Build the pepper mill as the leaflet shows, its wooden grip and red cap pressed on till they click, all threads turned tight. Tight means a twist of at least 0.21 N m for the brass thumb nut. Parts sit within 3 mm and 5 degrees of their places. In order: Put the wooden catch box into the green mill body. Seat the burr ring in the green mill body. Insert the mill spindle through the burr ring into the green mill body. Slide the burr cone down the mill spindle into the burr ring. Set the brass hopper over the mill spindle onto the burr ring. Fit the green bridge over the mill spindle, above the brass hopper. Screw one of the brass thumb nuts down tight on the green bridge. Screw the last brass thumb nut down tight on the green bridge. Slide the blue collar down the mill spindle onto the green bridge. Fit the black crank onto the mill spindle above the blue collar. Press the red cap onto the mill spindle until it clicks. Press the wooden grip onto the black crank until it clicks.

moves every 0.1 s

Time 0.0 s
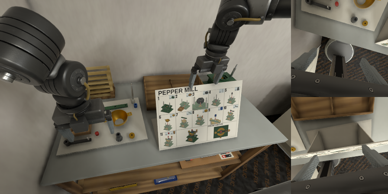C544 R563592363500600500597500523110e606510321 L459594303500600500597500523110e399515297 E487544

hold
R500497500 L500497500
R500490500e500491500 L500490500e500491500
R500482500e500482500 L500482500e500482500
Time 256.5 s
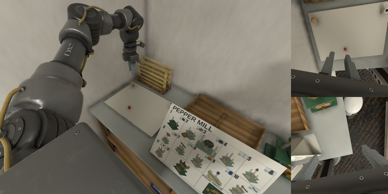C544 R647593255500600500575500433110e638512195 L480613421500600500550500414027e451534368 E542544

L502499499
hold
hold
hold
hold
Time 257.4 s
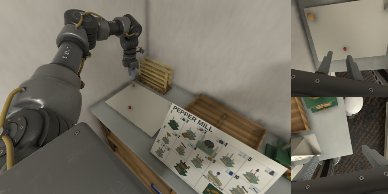C544 R647593255500600500575500433110e638512195 L479623417499600500551501414036e445539369 E542544

L493548482
L494548482500499499500
L494548481e487521499
L494547482
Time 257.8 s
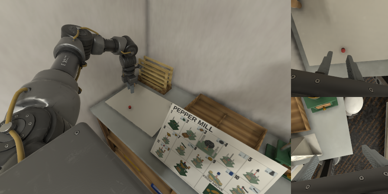C544 R647593255500600500575500433110e638512195 L476644409500600500552500414036e438549369 E542544

L494545482
L493543483500499500500
L495533488
L497521492
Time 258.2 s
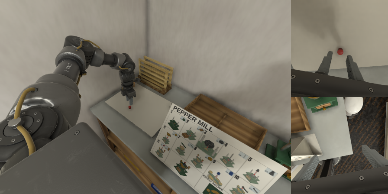C544 R647593255500600500575500433110e638512195 L473663402499600500553500415036e436559368 E542544

L499509496
L500503498
hold
hold
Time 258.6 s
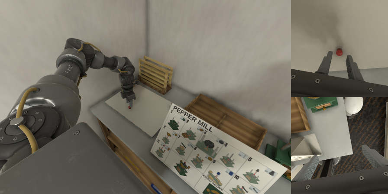C544 R647593255500600500575500433110e638512195 L473665401500600500553500415036e435560368 E542544

hold
hold
hold
L499500501
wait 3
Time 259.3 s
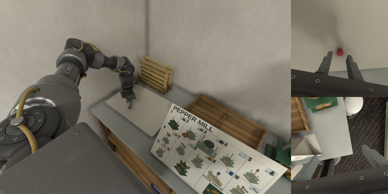C544 R647593255500600500575500433110e638512195 L473665402500600500553500415036e435560368 E542544

L500507499
L500514499
L500516499
L500515500
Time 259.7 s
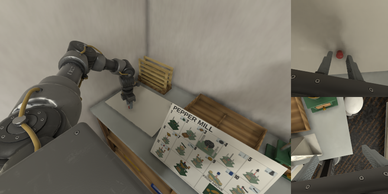C544 R647593255500600500575500433110e638512195 L473670402500600500553500415036e437563368 E542544

L500510500
L500505500500500499500
hold
hold
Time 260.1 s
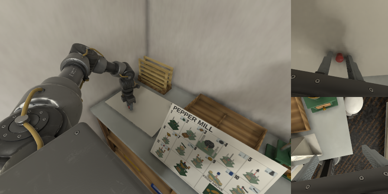C544 R647593255500600500575500433110e638512195 L473673402501600500553500415036e437565368 E542544

hold
L500500500500500500464
hold
hold
hold
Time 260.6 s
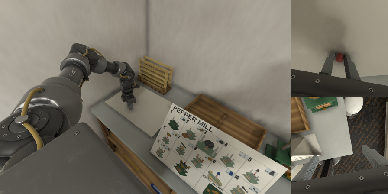C544 R647593255500600500575500433110e638512195 L473673402501600500553500415019e437565368 E542544

hold
hold
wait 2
L498481502500498500500e496485501
L497461505500495500500e489476500
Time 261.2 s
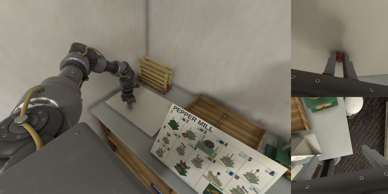C544 R647593255500600500575500433110e638512195 L473670402501600500553500415018e437563368 E542544

L495450509500491500500e487474500
L494448512499488501500
L493447514499486501500
L493447514500486500500
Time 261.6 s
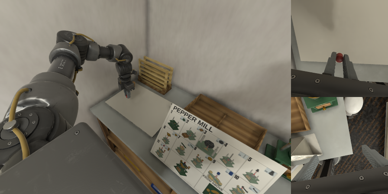C544 R647594255500600500575500433110e638512196 L470648407500600500567500426018e432552368 E542544

L493447514500486500500
L493447514500486500500
L493447514500487501500e508471499
L494450513499488501500e511468498
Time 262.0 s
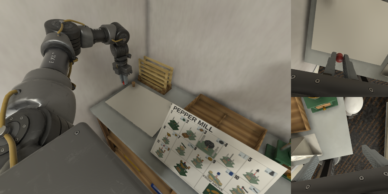C544 R647593255500600500575500433110e638512195 L467625413501600500581499441018e431541366 E542544

L496461511500490501500e510474498
L497474507500493500500e507481498
L498488504
L499497502500499500500
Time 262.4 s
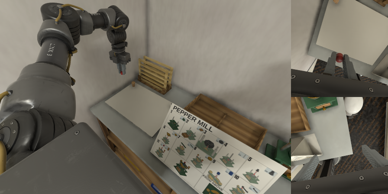C544 R647593255500600500575500433110e638512196 L465612416501600500587499450018e433533366 E542544

hold
L500500500
hold
B500500496
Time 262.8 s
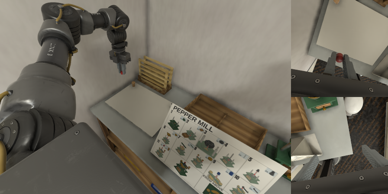C544 R647593255500600500575500433110e638512195 L465612416500600500587499450018e434533366 E542544

B500500489
B500500481
B500500473
R501500498 L502499499 B500500465
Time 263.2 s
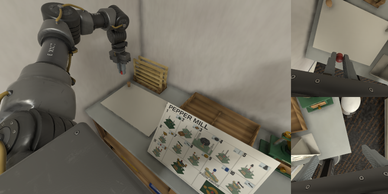C544 R647593255500600500575500433110e638512195 L465612416501600500587499450018e434533365 E542544

R501500498 B500500457
L502500499 B500500451
B500500445
R500500499 B500500439
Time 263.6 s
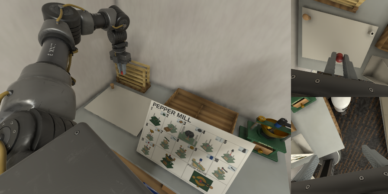C544 R647593255500600500575500433110e638512195 L466612416501600500587499450018e434533366 E542544

L501499500 B500500434
R501500498 B500500430
B500500426
B500500423
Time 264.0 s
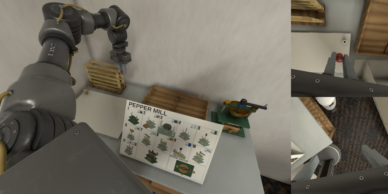C544 R647593254500600500575500433110e638512195 L466612416501600500587499450018e434533366 E542544

B500500421
B500500419
B500500416
B500500418
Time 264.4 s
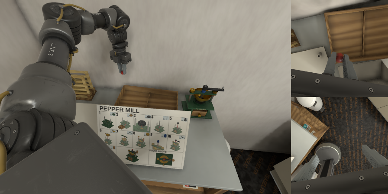C544 R647593254500600500575500433110e638512194 L466612416500600500587499450018e434533366 E542544

B500500418
B500500420
B500500422
B500500425
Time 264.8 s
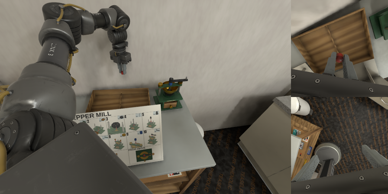C544 R647593254500600500575500433110e638512195 L466612416500600500587499450018e434533366 E542544

B500500429
B500500434
R499500500 B500500439
B500500445
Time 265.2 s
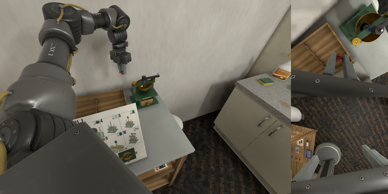C544 R647593254500600500575500433110e638512195 L466612416500600500587500450018e434533366 E542544

B500500450
L498500500 B500500457
B500500464
R499499501 B500500472
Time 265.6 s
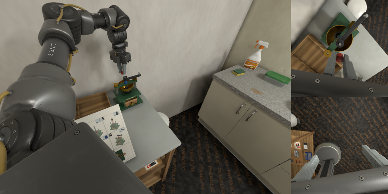C544 R647593254500600500575500433110e638512195 L466612416500600500587500450018e434533366 E542544

L499500500 B500500479
R499500501 B500500488
R499500502 L498500500
hold
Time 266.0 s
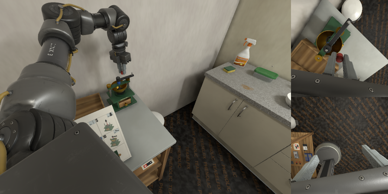C544 R647593255500600500575500433110e638512195 L465612416500600500587500450018e434533366 E542544

hold
R500500499
hold
hold
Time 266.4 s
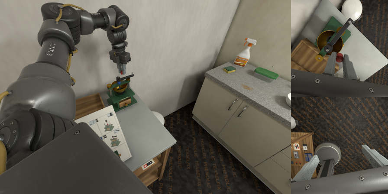C544 R647593255500600500575500433110e638512195 L465612416501600500587499450018e434533366 E542544

hold
hold
L490502504500488500500
L480505508500476500500
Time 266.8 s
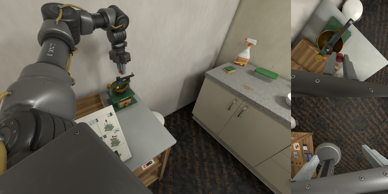C544 R647593255500600500575500433110e638512195 L464612417500600500590499456018e433533366 E542544

L479511509500475500500
L484516507500481501500
L491512504501489501500
hold
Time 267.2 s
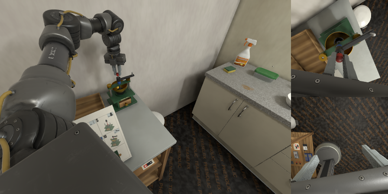C544 R647593255500600500575500433110e638512195 L457618420500600500599500484018e432537366 E542544

L500499500500500500500
hold
hold
hold
